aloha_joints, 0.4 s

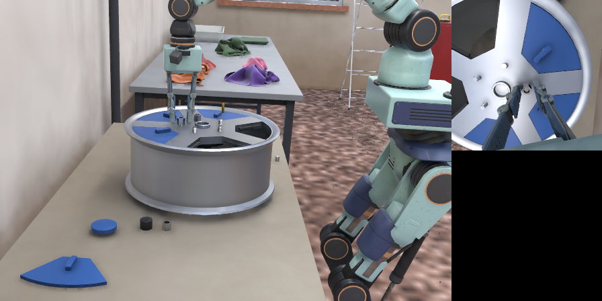R joints -21 50 -20 78 19 55 -106, 617 81 209, 0 0 -100, 98 21 0, 30. Torso joints 384. Base. Camera 432 1375 567, 4 -94 -33, -100 -6 5
[-0.358, 0.878, -0.358, 1.368, 0.334, 0.956, -1.854, 0.22, 0.384, 0.000, 0.000, 0.000]

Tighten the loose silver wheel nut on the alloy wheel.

[-0.296, 0.863, -0.255, 1.366, 0.237, 0.942, -2.202, 0.22, 0.384, 0.000, 0.000, 0.000]
